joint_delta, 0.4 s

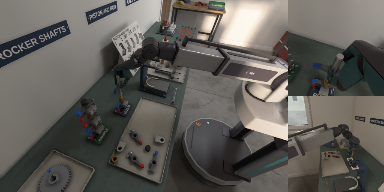R joints -23 101 186 -5 -59 40, 773 329 195, 5 36 -93, 99 -15 0, 6, tips 16 29 122, 15 67 123, 7 33 70, -8 29 64, -17 31 56. Torso joints 555. Base. Camera 499 749 624, 22 -66 -72, -93 -36 4

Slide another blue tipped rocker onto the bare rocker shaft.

R502446491502555497494t500512496i502487497m500500500r500500499l500500501 B500500500
